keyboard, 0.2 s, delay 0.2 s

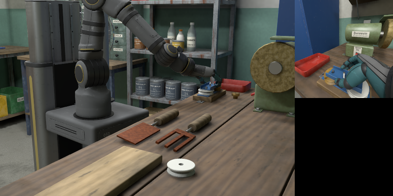R 233 260 1253, 37 71 60, 89 -10 -44, 31, tips 13 19 104, 18 62 105, 4 64 105. Base. Camera 312, 0 25 97, 100 0 0

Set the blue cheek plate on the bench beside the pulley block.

> r18 s2 x15
